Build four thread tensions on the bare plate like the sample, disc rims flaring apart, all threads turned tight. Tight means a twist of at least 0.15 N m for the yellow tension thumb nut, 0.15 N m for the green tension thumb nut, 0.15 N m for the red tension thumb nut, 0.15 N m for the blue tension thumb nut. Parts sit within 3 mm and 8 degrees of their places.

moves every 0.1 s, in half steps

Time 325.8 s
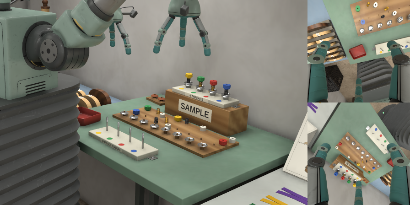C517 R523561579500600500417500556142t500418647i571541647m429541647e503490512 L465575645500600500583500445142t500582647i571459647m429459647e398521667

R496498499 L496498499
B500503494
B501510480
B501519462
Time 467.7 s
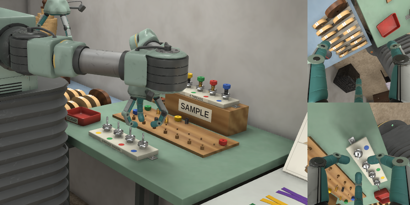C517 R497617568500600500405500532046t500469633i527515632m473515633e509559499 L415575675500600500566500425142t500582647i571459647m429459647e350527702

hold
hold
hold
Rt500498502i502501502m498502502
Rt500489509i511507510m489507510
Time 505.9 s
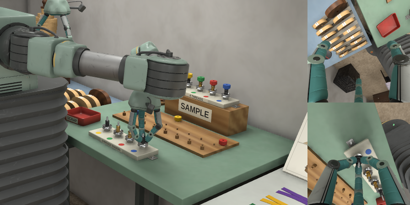C517 R497626568499600500406499533013t500486646i512507646m487507646e508563498 L415575675500600500566500425142t500582647i571459647m429459647e351527702

R498456498t500490500i509505500m492505500
R504452501500498500500
R537456509500486500500
R578466520500474500500e509474518 Le502500498
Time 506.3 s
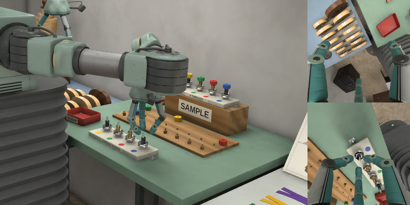C517 R499619568500600500405500531031t500476646i520511646m480511646e508560498 L415575675500600500566500425142t500582647i571459647m429459647e351527702

R609480528500464500500t500499500
R624490531500460498500i501501500
R630496532500460498500
R630500532500460498500
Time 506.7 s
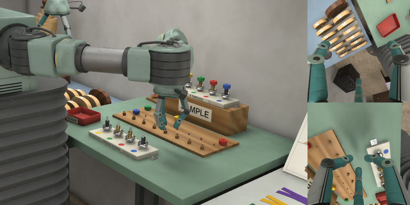C517 R518617573499600500401499511033t500475646i522512646m479512646e510557503 L415575675500600500566500425142t500582647i571459647m429459647e350527702

R630504532500458498500
R628506532500458498500
R629512530500458498500
R628516532500458498500
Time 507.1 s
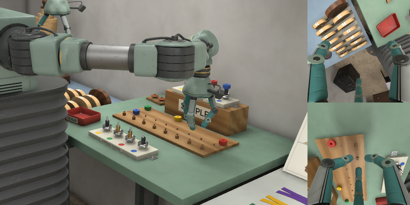C517 R539618579499600500401499487034t500475646i522512646m479512646e513556513 L415575675500600500566500425142t500582647i571459647m429459647e350527702

R622530531500458498500
R611540527500462498500
R576542518500472498500
R539534509
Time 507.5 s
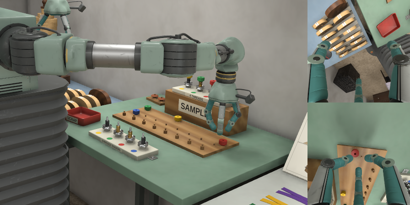C517 R558624583499600500406499467034t500475646i522512646m479512646e516558528 L415575675500600500566500425142t500582647i571459647m429459647e350527702

R512520502
hold
hold
R498498500500500498500
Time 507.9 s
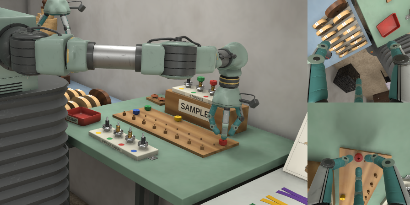C517 R560627584499600500407499464034t500475646i522512646m479512646e516559529 L414575675500600500566500425142t500582647i571459647m429459647e350527702

hold
hold
R496516499
R496532499
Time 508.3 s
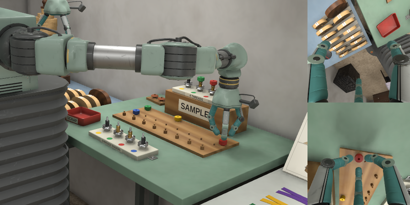C517 R560628584500600500407500464034t500475646i522512646m479512646e516559529 L415575675500600500566500425142t500582647i571459647m429459647e350527702

R496538499
R498530500
R498516500
hold
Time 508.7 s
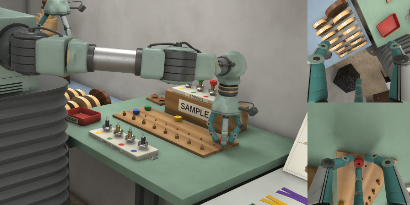C517 R560633584500600500407500464034t500475646i522512646m479512646e516563530 L415575675500600500566500425142t500582647i571459647m429459647e350527702

R496500499
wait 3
Rt500503500i497499500m503499500
Rt500504500i497498500m504498500
Rt500504500
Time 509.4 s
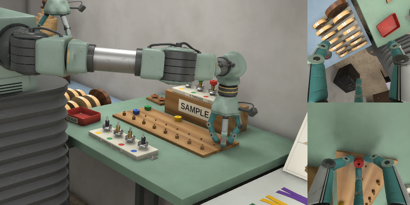C517 R560634584500600500407500464029t500478646i520512646m481511646e516563529 L415575675500600500566500425142t500582647i571459647m429459647e350527702

Rt500504500i497498500m504498500
Rt500504500i497498500m504498500
Rt500504500i497498500
Rt500504500i496498500m504498500
